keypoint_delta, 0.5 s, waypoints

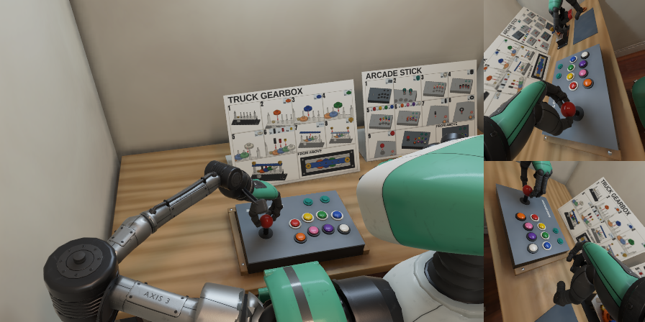R 342 664 652, -1 100 0, -78 -1 63, 29, tips 16 17 107, 16 77 107, 6 44 75, -10 40 66, -21 39 60. L 41 687 612, 0 100 -1, -79 -1 -62, 25, tips 15 -28 124, 24 -70 126, 7 -66 124, -10 -40 59, -21 -39 53. Base. Camera 789, -1 63 78, 100 2 0

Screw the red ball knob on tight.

R499500500498499502505499497t499500500i500500500m499500500r500501499l500500500 L504500501504501540491501462t503473490i498518494m499512496r500499497l501500499 B500500500
